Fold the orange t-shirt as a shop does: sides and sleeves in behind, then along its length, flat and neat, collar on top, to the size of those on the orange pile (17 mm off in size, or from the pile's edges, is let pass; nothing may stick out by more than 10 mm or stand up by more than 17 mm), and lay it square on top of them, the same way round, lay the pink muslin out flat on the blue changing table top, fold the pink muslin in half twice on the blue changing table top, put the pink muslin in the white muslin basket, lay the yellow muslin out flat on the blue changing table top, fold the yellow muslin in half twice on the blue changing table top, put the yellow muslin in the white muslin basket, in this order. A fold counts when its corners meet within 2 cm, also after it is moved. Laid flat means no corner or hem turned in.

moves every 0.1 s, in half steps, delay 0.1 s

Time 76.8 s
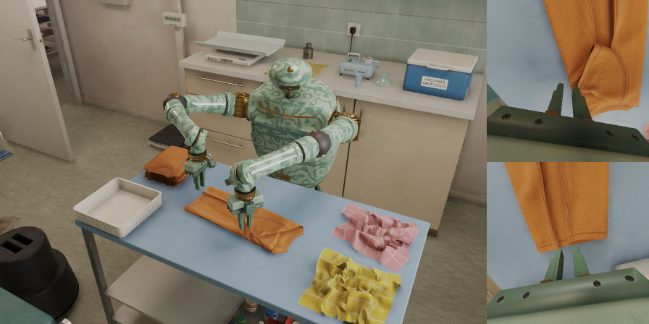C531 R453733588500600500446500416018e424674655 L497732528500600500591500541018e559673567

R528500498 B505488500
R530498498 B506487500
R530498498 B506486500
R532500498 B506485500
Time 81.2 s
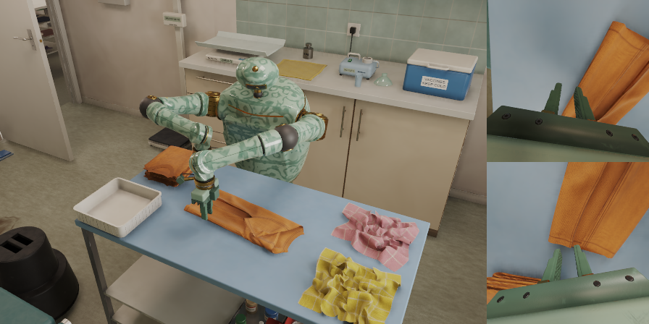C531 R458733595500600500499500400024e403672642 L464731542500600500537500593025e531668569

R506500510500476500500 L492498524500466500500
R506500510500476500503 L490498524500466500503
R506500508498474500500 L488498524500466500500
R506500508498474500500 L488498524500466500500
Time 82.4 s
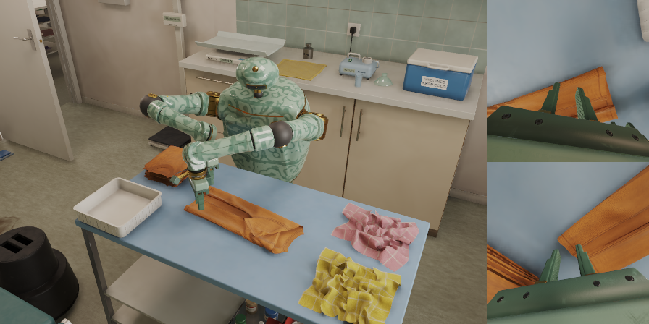C531 R461734599500600500552500415030e403670643 L456731557500600499463501593031e527666572

R504504504496478498500 L484506526498470498500
R504504504496478498500 L482508526496470498500
R504506504498480496500 L482510524496472498500
R502506504498480496500 L482510524498474498500
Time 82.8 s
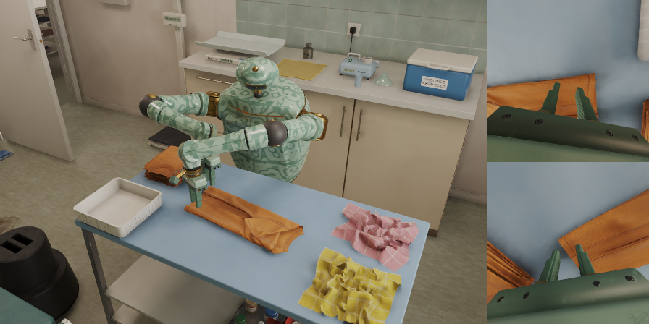C531 R461735600502600498566497425030e402670643 L452733562502600497443504582031e522666575

R502506502496482498500 L482510524498474498500
R502506502496482498503 L484510524498476498500
R502506504498484498500 L484510522498478498500
R502506502498484498500 L484510520498478498503
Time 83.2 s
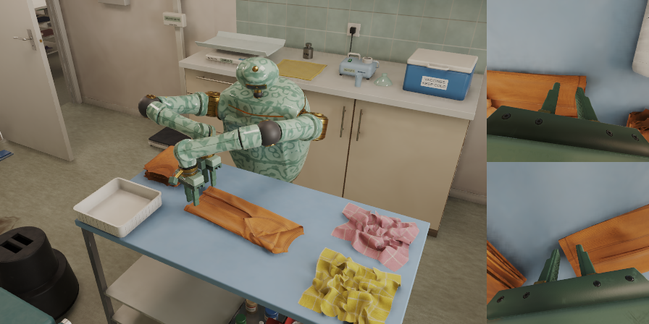C531 R462737600505600496575494434033e401672644 L448735567504600496429506570031e517668578

R502504502498486498500 L484510520498480498500
R502504502498486498500 L486508518498482498500
R502504502498488498500 L488508516498482498500
R502504500498490498500 L488506514498484500503
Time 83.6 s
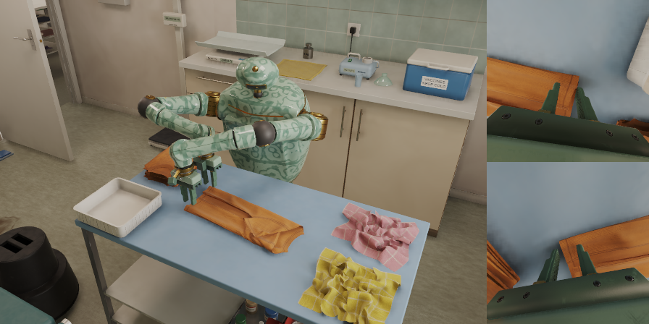C531 R462738601506600496582492443033e400673645 L445738571507600496419508558031e513670581

L494504508
R500500502500498500500 L498500504
L502498502500500500500
hold
hold
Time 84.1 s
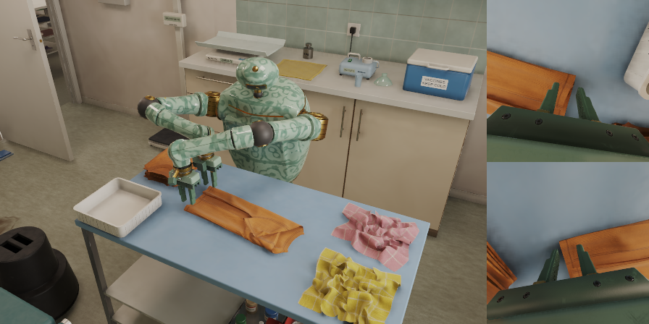C531 R462739601507600495584491446033e400673645 L444739572507600495416508554034e511671583

hold
R500518500 L502518498
R500534500 L504534498
R500526500500498500500 L502528498500500498500
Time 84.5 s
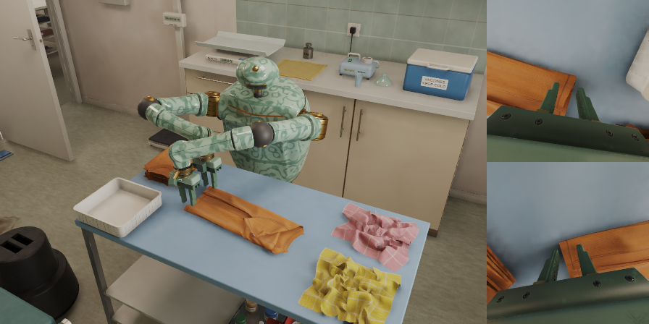C531 R462742601507600495584491446033e400675645 L444742572507600496416508554034e511673582

hold
hold
hold
R500500500
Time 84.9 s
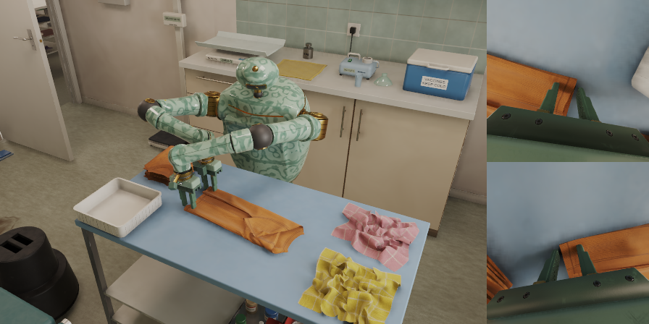C531 R462743601507600495584491447033e400676645 L444743572508600495416509554034e510674582

R500502500
L502502502
R502504502 L502504502
R502506500 L502506500
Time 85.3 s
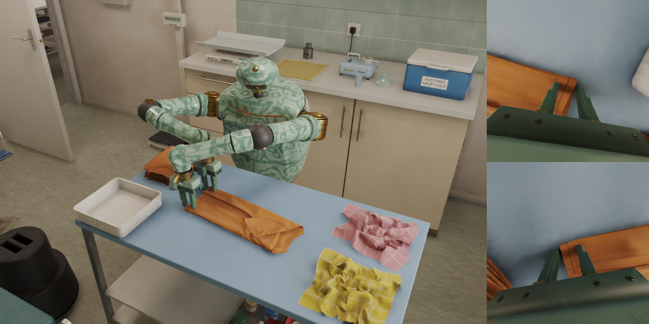C531 R462744600507600495584491447033e399676645 L444744572508600495416509554034e510674582

L500506500
R500504500 L500506500
R500504502
R500504502 L502504500
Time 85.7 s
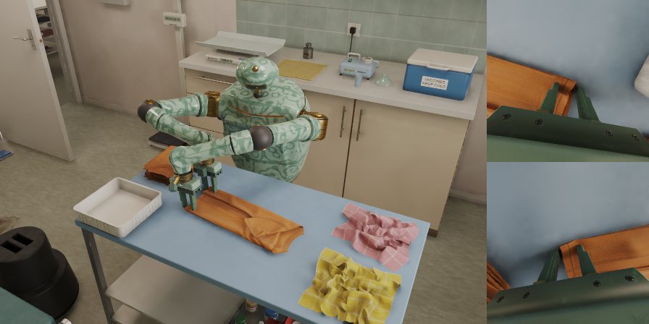C531 R462745600507600495584491447033e400677644 L444745572508600495416509554034e510675582

R502504502 L502504500
R502506500 L502504500
R502506500 L500504502
L500504502
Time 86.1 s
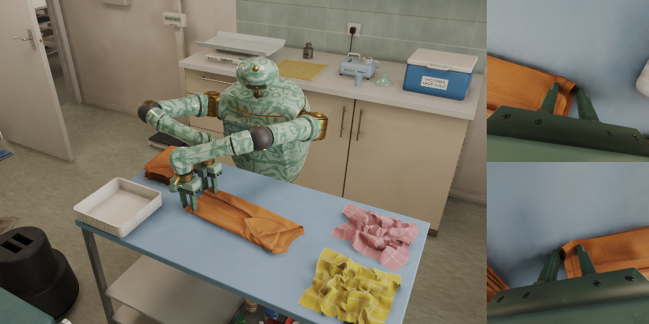C531 R462746600507600495584491447033e400677644 L445746572508600495416509554034e510675582

R500506500 L500504500
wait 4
R500504502500502500500 L500504500500500502500
R502504500500502500496 L502504500500500502496
hold
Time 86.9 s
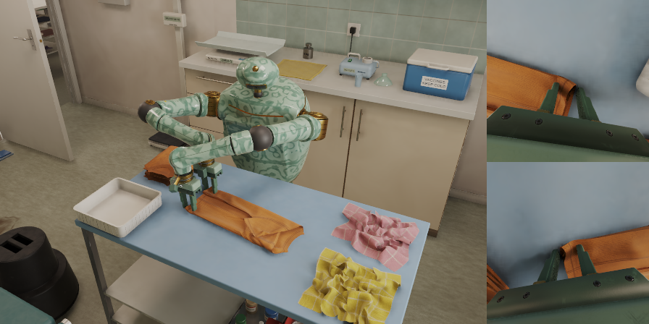C531 R462746600507600495584491446033e400677644 L444746572507600495416509554034e510675582

R504504500500500498494 L504506500500500500495
R504504498 L504504498500500498500
R504504498498500496496 L504504498500500496495
R506504498498500496500 L504504498498500496500
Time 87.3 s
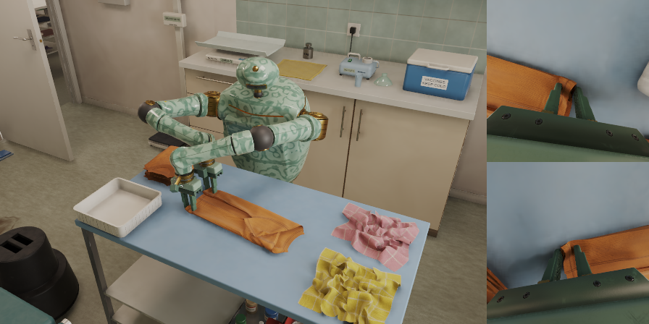C531 R463746600508600495584490446024e400678644 L445746571508600495416509554026e511675581

R504504498498500496496 L504504498498502496496
R506504498498500496500 L506504498498500496500
R506504498498500496496 L506506498498500496496
R506504498498500496500 L506504498498500496500
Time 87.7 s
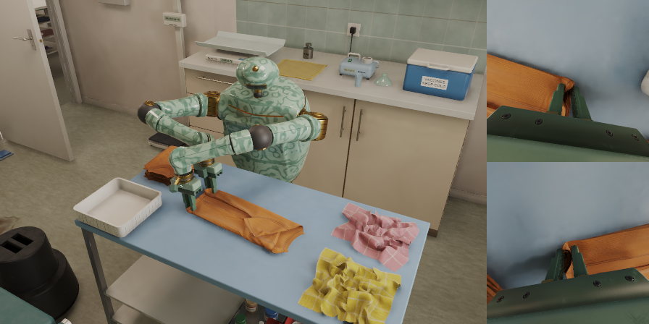C531 R463746600511599493583487446016e399679645 L446746571511599493417513554017e510675582

R506504498498500498497 L506504498498500498496
R506504498 L506504496
R506504498500500500497 L504506496500500500497
R506504496 L504504496
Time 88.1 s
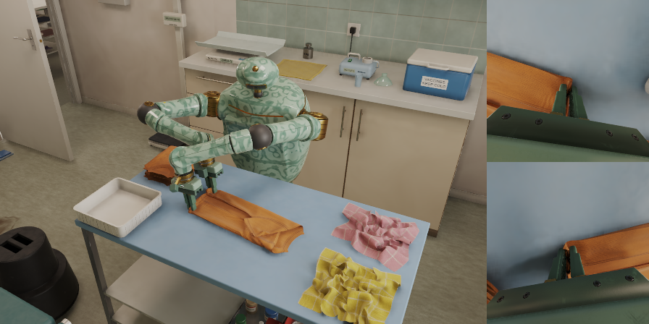C531 R464746599513599491583484446009e398679645 L447746570512599492417515553008e510674583

L506504496
R504504498
hold
L502506498500500500490
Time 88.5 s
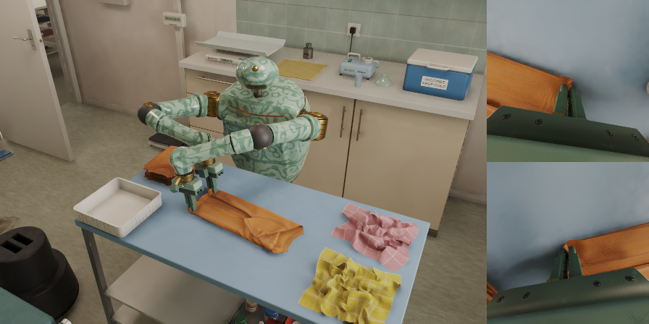C531 R465746599513599491583484446005e399679644 L447746570512599492417515553005e510674582

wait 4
L502504498
hold
hold
L502506498
hold
hold
hold
R502506500
hold
L502504500
R502504498
L502506498
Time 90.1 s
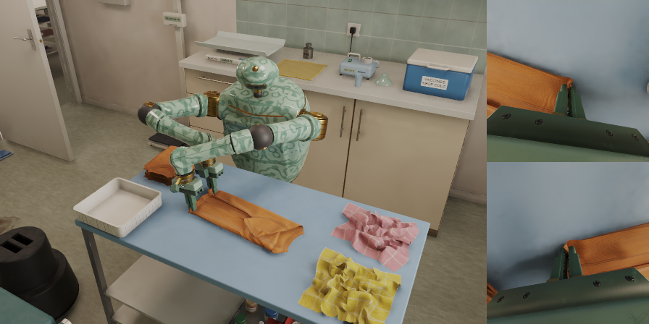C531 R465746599513599491583484446005e399679644 L447746570512599492417515553004e511674582

hold
hold
R502506500
hold
R502504500
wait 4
R502506500
hold
hold
R502504500
hold
hold
hold
R502506500 L502504498
hold
hold
R502504500 L502506500
hold
hold
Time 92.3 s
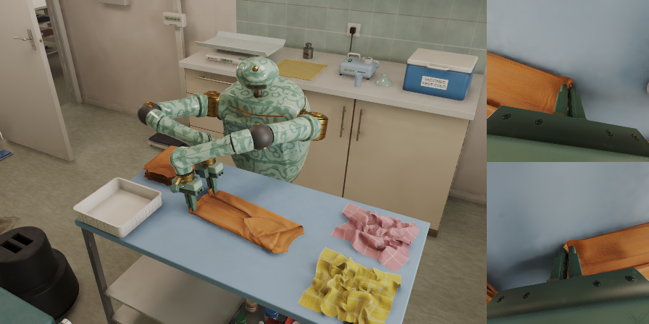C531 R465746598513599491583484446005e399679644 L447746570512599492417515553004e511674582

hold
R502506500
hold
hold
R502504500
hold
hold
hold
R502506500
hold
R502504500
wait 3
R502494500502498500500 L502494498
R504482500502498502500 L502482498502500500500
R504472498500498504500 L504472498
R504466498498500506500 L504466500502500502500
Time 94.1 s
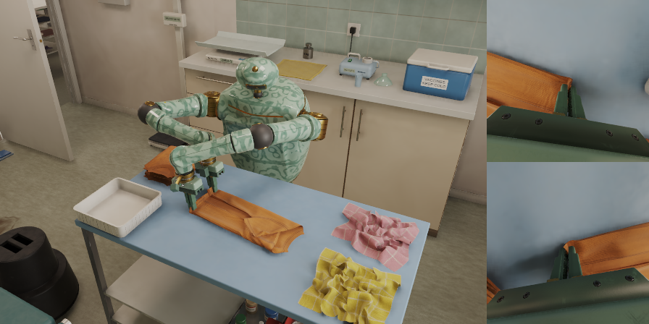C531 R465743598512599492583486447005e400678644 L448744569512599492417514553004e511673582

R504464498498500506500 L504464500502500504500
R506462496496500506500 L504462496502500504500
R508460494494500508500 L506460494502500504500
R510458494494500510500 L508460494
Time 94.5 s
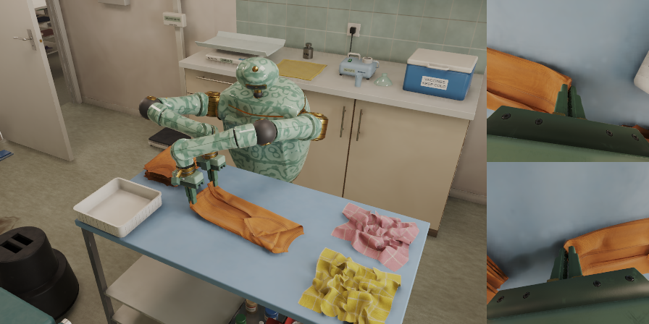C531 R466736597507599489584488447005e402672643 L448736569510599494416512554004e514669581

R512456490494500510500 L512456492502500502500
R514456488494500508500 L514454490504500504500
R516456488492500508500 L514454488
R516458486492500510500 L516458486502500502500
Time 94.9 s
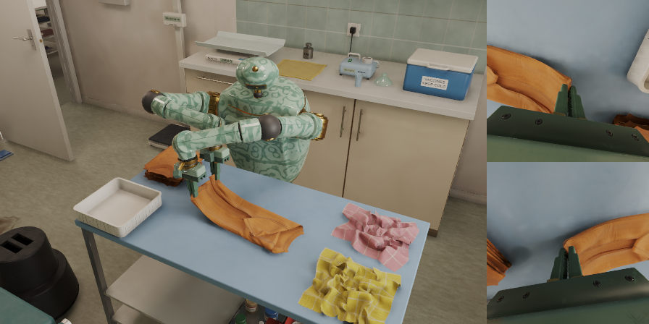C531 R469727595501599485585491448005e406665641 L451727567507600496416509554004e517663580

R518458484492502510500 L518458484502500504500
R522460482492502510500 L520460482
R522464482494500508500 L522462482502500504500
R522466482494500508500 L520466482
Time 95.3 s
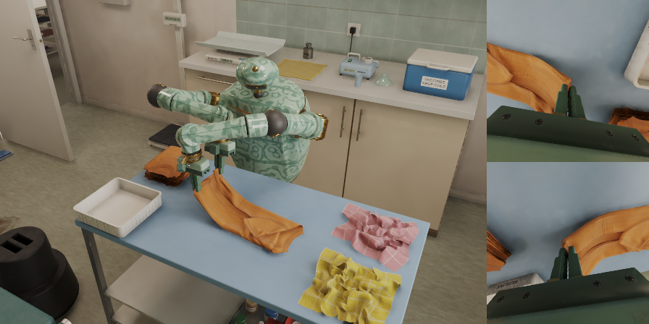C531 R473718591493598479585495447005e413658639 L455718563505600497416506554004e522659578

R522470482494500508500 L520470482502500504500
R522472482494500508500 L520472482
R520476482496502508500 L520476482504500504500
R518480482496502506500 L518480484
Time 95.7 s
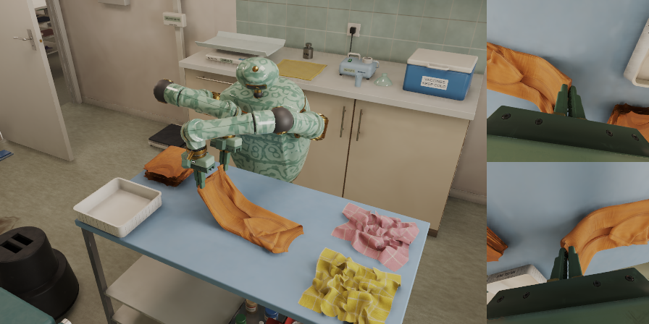C531 R477712587488596475585497447005e420652637 L459712559503600498416504554004e527655577

R516484484498500504500 L516482484502500504500
R514486486500500504500 L512486486
L506492492
hold
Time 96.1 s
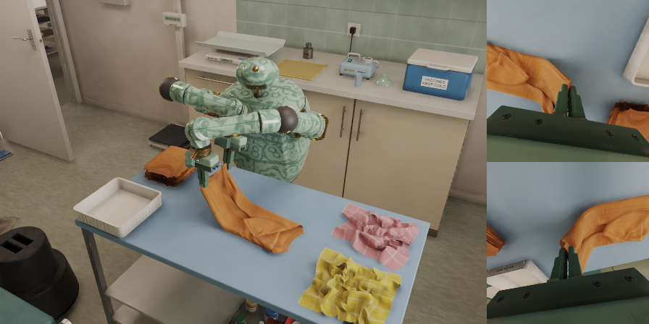C531 R480709584484595475585500447005e426649635 L462709556501600500416501554004e531654575

R500498502 L500498502
hold
hold
hold
hold
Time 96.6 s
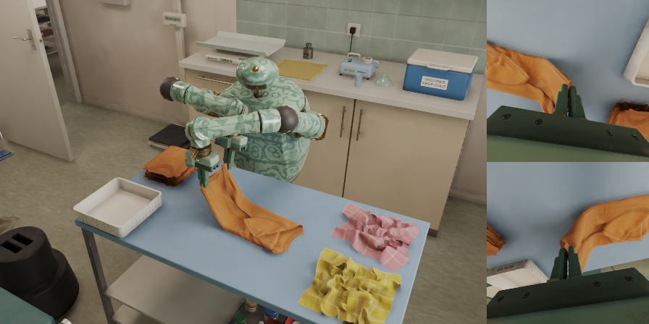C531 R480708584484595475585500447005e427649635 L462708555501600500416501554004e531654575

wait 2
B500502500
B500510500
B500523500
L506500498502500502500 B500537500
B500548500
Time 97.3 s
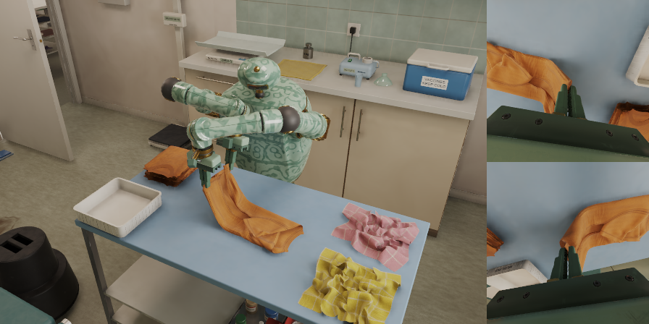C531 R484708582485595475585499447005e431649633 L465708554502600499416502554004e535654573

B501555500
L500498502 B501558499
B500558499
B500553500
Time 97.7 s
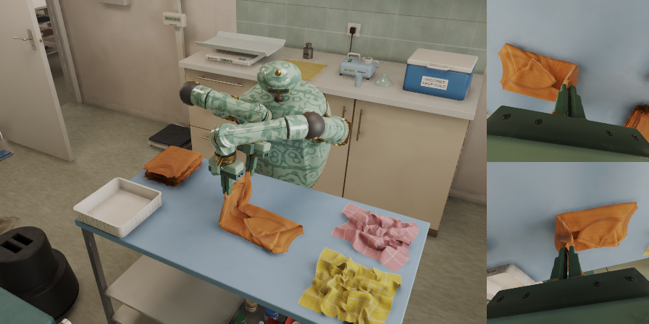C531 R504708571484595475584500446005e451649622 L485709543501600500416500554004e555654562

B500547500
B500537500
B500524500
hold
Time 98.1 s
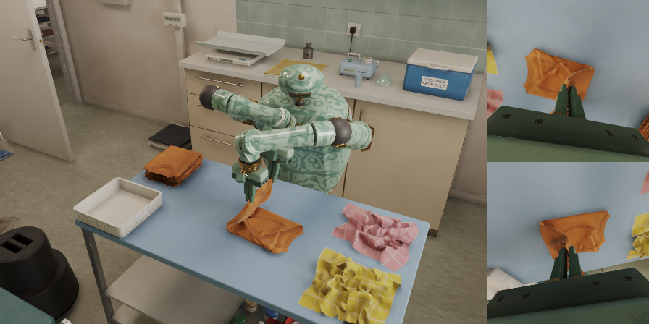C531 R523709560484595475584500446005e470649611 L505709532500600501416500554004e574654551

hold
hold
hold
hold
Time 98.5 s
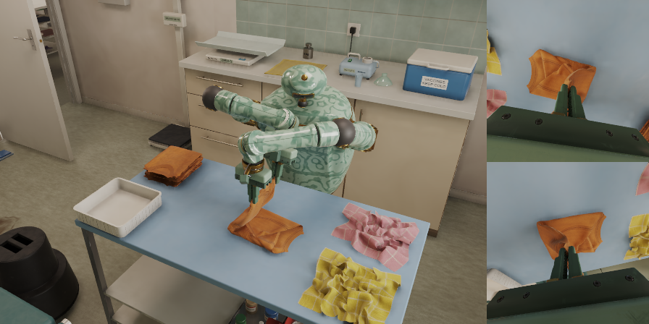C531 R523708560484595475584500446005e470649611 L505709532501600500416501554004e574654551

hold
hold
hold
hold
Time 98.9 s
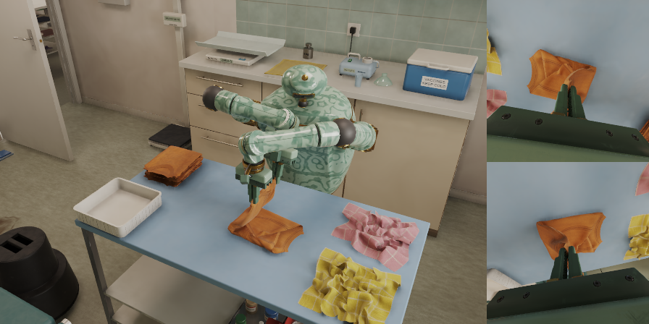C531 R524708560484595475584500446005e470649611 L505708532501600500416500554004e575654551

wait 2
R506502498 L504502498
R510506494498502502500 L510506496500500502500
R514510490 L512510492
R516512488500502502500 L512512490500502504500
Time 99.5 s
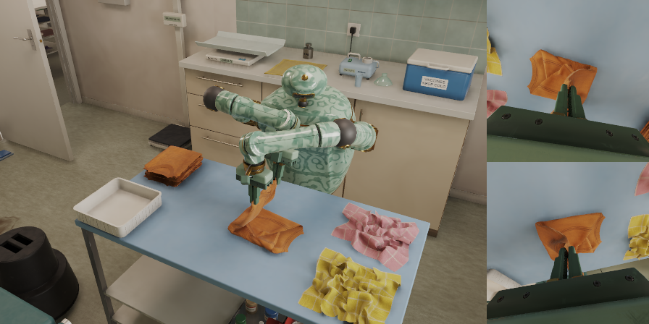C531 R525710559483595474584500446005e472649610 L506710531500600500416500554004e577654550

R516514488502504502500 L512514488502502504500
R518518486502504504500 L514516488502502506500
R518520484502504506500 L514518486504502506500
R516522484504504506500 L514520486504502508500
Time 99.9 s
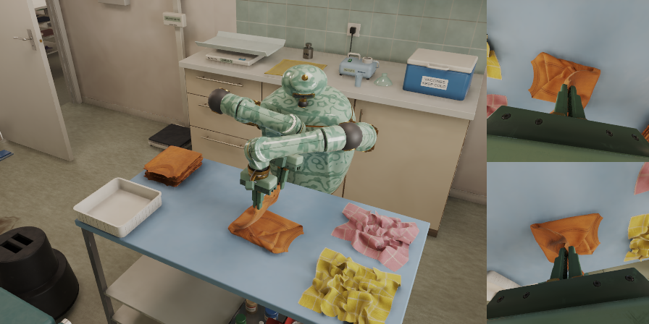C531 R528713556481595476583502444005e477651607 L509713529497600501417497555004e580656547

R516524484506504508500 L514524486506502508500
R516526484506504508500 L514524484506502510500
R518526484504506508500 L512526484506502510500
R516528484504506510500 L512528486506502512500
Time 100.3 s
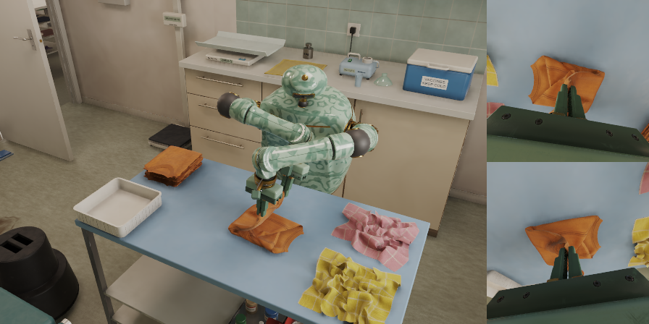C531 R531718553475595480581509442005e485653603 L512718525492600505418490556004e585660543

R516530484506506512500 L512530488508502512500
R514532486506506510500 L512530488508500512500
R514532490506506510500 L510530490506500512500
R512532492504504508500 L510530492506502512500
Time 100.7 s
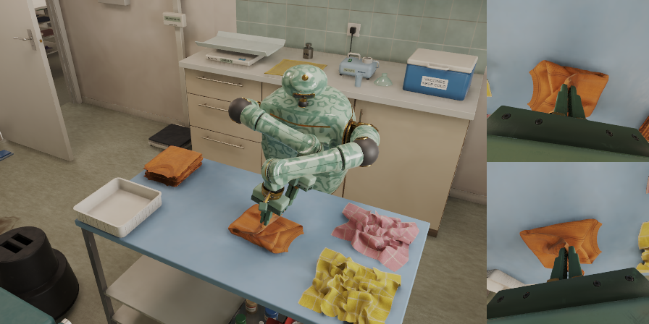C531 R534724549467593486577518438005e495657599 L514724522484598511420481556004e591665539

R512530492504504508500 L510530494506502510500
R510530494504504508500 L508528496504502508500
R508528496502504506500 L508526496502502506500
R508526496502502504500e512536488 L508526496502502506500
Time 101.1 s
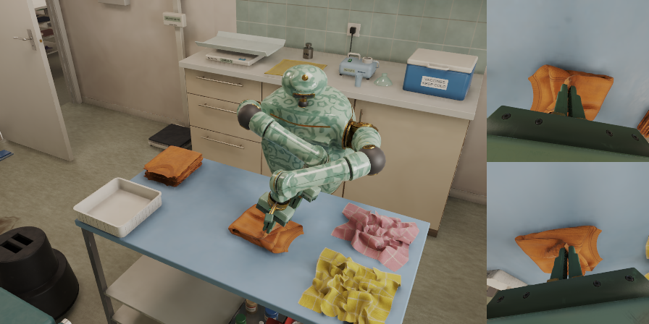C531 R537732547460591491573525437005e504663596 L516732521477596515422472556004e597672536

R506524496502502504500e502548484 L504524498
R504522498500502502500e494550484 L504522498502500504500
R504520500e492542488 L502520500
R504516500500502500500e496534492 L502514500
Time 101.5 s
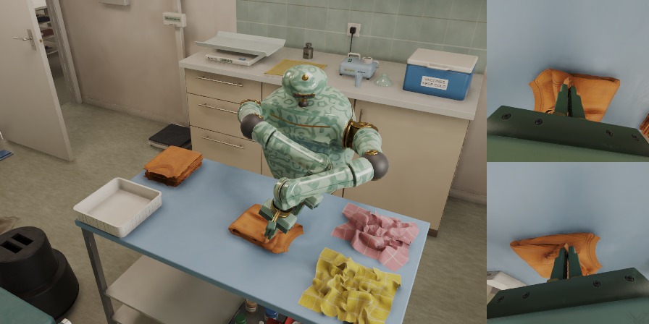C531 R538737546458591492571527436005e504672593 L517737520474595516423469556004e599676535

R502510500 L502508500500502500500
hold
hold
hold
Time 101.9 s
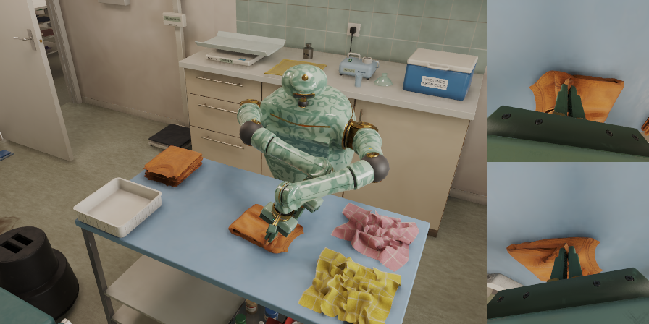C531 R538739546458591493571527435005e504675592 L517739520474595517424469557004e599676535

R504502498504498496500 L500502500498500498500
R508506496508498490500 L502506498
R506508498508498486500 L502508498496500496500
R504508500508498484505 L502506500496500492510
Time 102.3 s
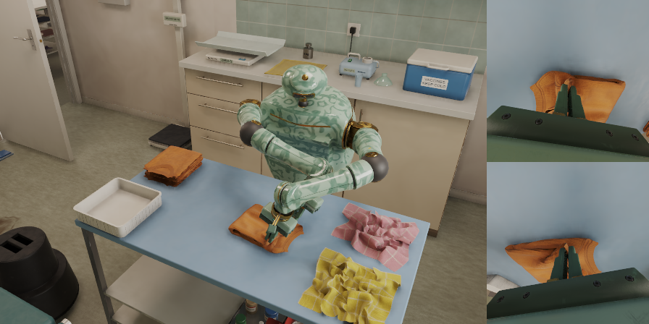C531 R539740545461592495572527436005e504676592 L518739520475596516424470557004e599676535

R504504500508498484500 L502502500494500492506
R504500498506498484510 L504500500494500492513
R506500496500498486500 L508500498494500490500
R508500496496498488500 L508498494492500488500
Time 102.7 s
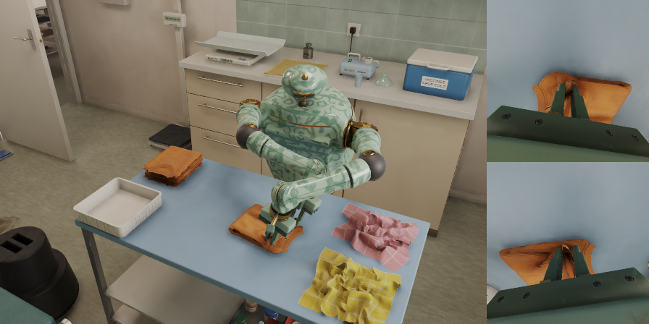C531 R540741545472596499576522439020e500678591 L518740519480597512422477558020e597675535

R512498494492498488500 L510498492492500488500
R516498492492498488500 L516498492492500488500
R516498488492498488500 L518498490492500488500
R518498488492498488500 L516498490492500488500
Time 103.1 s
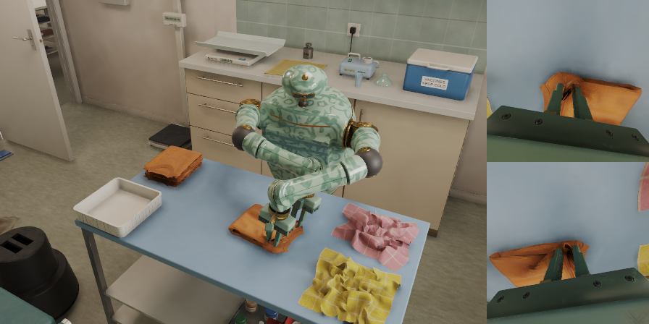C531 R542741543481598495579512439020e496680591 L521740517489599507421487559020e594672536

R516500490494498490500 L516498490494500490500
R516500490494498492500 L518498488494500492500
R518498490494498492500 L518498488494500492500
R516492490494498492500 L516494490496500492500
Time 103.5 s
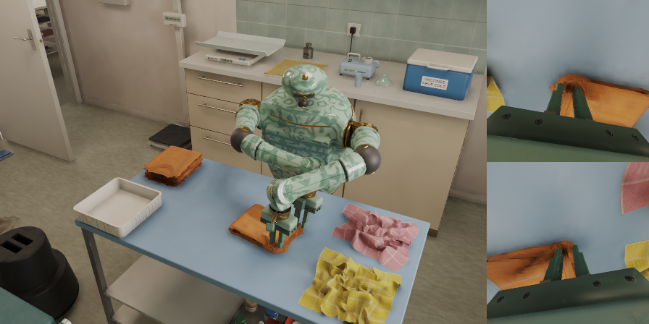C531 R546741541488599490580503440020e495682591 L524740515496600502420496560020e593670537

R514478492 L512484494
R510462494 L510472496498500498500
R506446498 L506460498
R500438502 L500452502
